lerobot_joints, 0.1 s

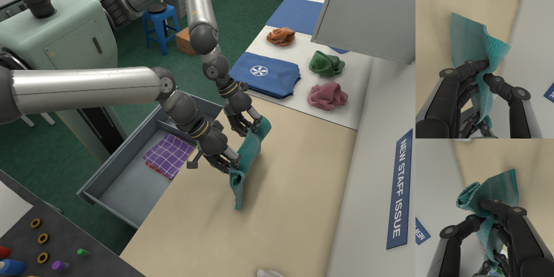R joints 119 15 -123 90 -51 -8 -13, 720 -58 1019, 61 7 -79, -79 6 -61, 3, tips 0 -6 143, 23 0 143, 0 14 148, -23 5 146. L joints 119 20 -122 92 -51 -8 -16, 718 91 1017, 60 -6 -80, 80 5 60, 2, tips 0 6 142, 23 -4 144, 0 -14 147, -23 -7 145. Torso joints 693. Base. Camera 833 -357 1592, -32 49 -81, 87 49 -4
{"right_j1.pos": 118.9, "right_j2.pos": 15.3, "right_j3.pos": -122.6, "right_j4.pos": 89.9, "right_j5.pos": -51.1, "right_j6.pos": -7.9, "right_j7.pos": -12.8, "right_grip.pos": 2, "right_thumb_x.pos": 0.0, "right_thumb_y.pos": -5.9, "right_thumb_z.pos": 142.7, "right_index_x.pos": 23.0, "right_index_y.pos": -0.5, "right_index_z.pos": 143.0, "right_middle_x.pos": 0.0, "right_middle_y.pos": 14.4, "right_middle_z.pos": 147.9, "right_ring_x.pos": -23.0, "right_ring_y.pos": 5.3, "right_ring_z.pos": 145.5, "left_j1.pos": 119.0, "left_j2.pos": 20.0, "left_j3.pos": -122.5, "left_j4.pos": 92.0, "left_j5.pos": -51.4, "left_j6.pos": -7.8, "left_j7.pos": -16.1, "left_grip.pos": 2, "left_thumb_x.pos": 0.0, "left_thumb_y.pos": 6.4, "left_thumb_z.pos": 142.3, "left_index_x.pos": 23.0, "left_index_y.pos": -4.2, "left_index_z.pos": 143.9, "left_middle_x.pos": 0.0, "left_middle_y.pos": -13.7, "left_middle_z.pos": 146.8, "left_ring_x.pos": -23.0, "left_ring_y.pos": -7.3, "left_ring_z.pos": 145.0, "t1.pos": 693.0, "forward.pos": 0.0, "left.pos": 0.0, "turn_left.pos": 0.0}

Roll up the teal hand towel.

{"right_j1.pos": 118.7, "right_j2.pos": 16.3, "right_j3.pos": -122.2, "right_j4.pos": 92.4, "right_j5.pos": -52.1, "right_j6.pos": -7.6, "right_j7.pos": -11.6, "right_grip.pos": 0, "right_thumb_x.pos": 0.0, "right_thumb_y.pos": 11.0, "right_thumb_z.pos": 133.1, "right_index_x.pos": 23.0, "right_index_y.pos": -2.9, "right_index_z.pos": 141.6, "right_middle_x.pos": 0.0, "right_middle_y.pos": -4.7, "right_middle_z.pos": 140.4, "right_ring_x.pos": -23.0, "right_ring_y.pos": -3.3, "right_ring_z.pos": 140.8, "left_j1.pos": 118.7, "left_j2.pos": 21.2, "left_j3.pos": -122.2, "left_j4.pos": 94.6, "left_j5.pos": -52.4, "left_j6.pos": -7.6, "left_j7.pos": -15.0, "left_grip.pos": 0, "left_thumb_x.pos": 0.0, "left_thumb_y.pos": -9.9, "left_thumb_z.pos": 132.9, "left_index_x.pos": 23.0, "left_index_y.pos": 0.6, "left_index_z.pos": 141.2, "left_middle_x.pos": 0.0, "left_middle_y.pos": 0.5, "left_middle_z.pos": 141.1, "left_ring_x.pos": -23.0, "left_ring_y.pos": 0.7, "left_ring_z.pos": 141.1, "t1.pos": 693.0, "forward.pos": -0.1, "left.pos": 0.0, "turn_left.pos": 0.0}
